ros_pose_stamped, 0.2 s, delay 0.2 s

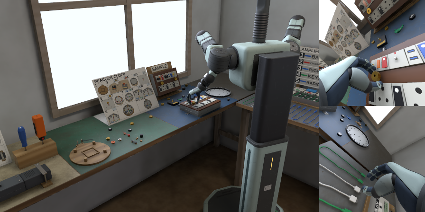R 415 -409 115, 1 0 -100, 98 20 1, 25, tips 13 21 104, 20 58 106, 5 58 105, -8 34 56. L 433 164 68, 0 0 -100, -52 -85 1, 32, tips 13 -17 104, 20 -62 106, 6 -62 105, -8 -33 55. Base. Camera -1131 944 800, 87 -30 -40, -33 -94 -2
right_pose: {position: {x: 0.4153, y: -0.4091, z: 0.1147}, orientation: {x: 0.633, y: 0.774, z: 0.002, w: 0.006}}
right_gripper: {position: 0.0247}
right_thumb: {thumb_x: 0.0132, thumb_y: 0.0207, thumb_z: 0.1042}
right_index: {index_x: 0.0200, index_y: 0.0578, index_z: 0.1058}
right_middle: {middle_x: 0.0049, middle_y: 0.0582, middle_z: 0.1052}
right_ring: {ring_x: -0.0082, ring_y: 0.0339, ring_z: 0.0557}
left_pose: {position: {x: 0.4332, y: 0.1644, z: 0.0679}, orientation: {x: 0.962, y: -0.272, z: -0.002, w: 0.003}}
left_gripper: {position: 0.0320}
left_thumb: {thumb_x: 0.0127, thumb_y: -0.0174, thumb_z: 0.1043}
left_index: {index_x: 0.0197, index_y: -0.0621, index_z: 0.1057}
left_middle: {middle_x: 0.0055, middle_y: -0.0618, middle_z: 0.1052}
left_ring: {ring_x: -0.0083, ring_y: -0.0335, ring_z: 0.0550}
base: {forward: 0.0000, left: 0.0000, turn_left: 0.000}

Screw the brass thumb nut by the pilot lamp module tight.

right_pose: {position: {x: 0.4154, y: -0.4090, z: 0.1146}, orientation: {x: 0.633, y: 0.774, z: 0.002, w: 0.006}}
right_gripper: {position: 0.0252}
right_thumb: {thumb_x: 0.0130, thumb_y: 0.0206, thumb_z: 0.1042}
right_index: {index_x: 0.0200, index_y: 0.0577, index_z: 0.1059}
right_middle: {middle_x: 0.0051, middle_y: 0.0579, middle_z: 0.1054}
right_ring: {ring_x: -0.0081, ring_y: 0.0339, ring_z: 0.0558}
left_pose: {position: {x: 0.4345, y: 0.1638, z: 0.0672}, orientation: {x: 0.983, y: 0.183, z: -0.003, w: 0.000}}
left_gripper: {position: 0.0326}
left_thumb: {thumb_x: 0.0128, thumb_y: -0.0171, thumb_z: 0.1044}
left_index: {index_x: 0.0197, index_y: -0.0626, index_z: 0.1057}
left_middle: {middle_x: 0.0055, middle_y: -0.0619, middle_z: 0.1052}
left_ring: {ring_x: -0.0083, ring_y: -0.0335, ring_z: 0.0551}
base: {forward: -0.0001, left: -0.0002, turn_left: 0.000}
